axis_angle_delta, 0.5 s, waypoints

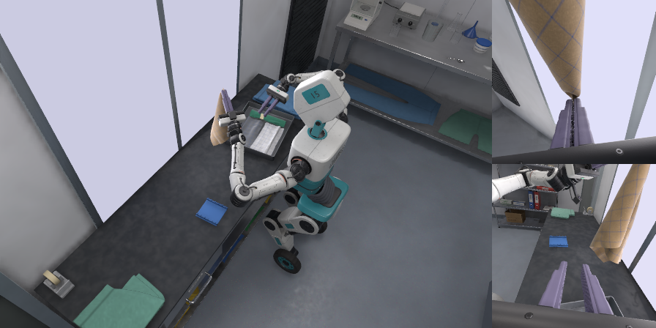R 422 -47 295, 7 91 -41, 100 -7 0, 27. L 541 161 510, 75 -52 41, 57 82 0, 2. Base. Camera -290 1231 1639, 33 -53 -78, -81 -58 6

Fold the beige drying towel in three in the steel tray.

right position: 0.0 0.0 0.0
left position: 0.2 -0.1 0.1; rotation: -0.43 -0.51 0.75 1.4; gripper: 0.0
base: 0.0 0.0 0.0
